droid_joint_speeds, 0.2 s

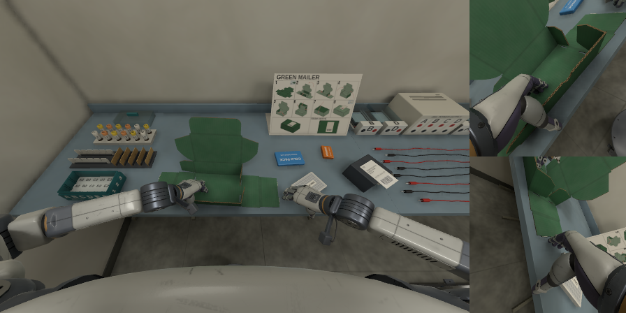R joints -7 70 -33 129 32 -37 8, 365 -245 18, 16 -9 -98, 66 75 4, 96, tips 15 -12 123, 21 106 124, 4 106 126, -13 107 122, -27 102 104. L joints 35 58 -74 128 24 -55 55, 385 144 19, -8 -7 -99, -91 42 5, 84, tips 15 0 126, 21 -101 126, 4 -96 123, -12 -98 122, -28 -98 105. Torso joints 731. Base. Head 0 52. Camera 122 0 636, 62 0 -79, 0 -100 0

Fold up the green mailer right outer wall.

[-0.01, 0.00, 0.00, 0.00, -0.01, 0.00, 0.00, 0.01, 0.000, 0.000, 0.000, 0.000, 0.000, 0.000, 0.000, 0.000, 0.000, 0.000, 0.000, 0.000, 0.000, 0.000, 0.000, 0.01, -0.03, 0.00, -0.03, 0.00, -0.01, -0.01, 0.20, 0.000, -0.024, -0.002, 0.000, 0.015, 0.003, -0.002, 0.019, 0.003, 0.000, 0.014, 0.000, 0.000, 0.011, 0.006, 0.000, 0.000, 0.000, 0.00, 0.00, 0.00]
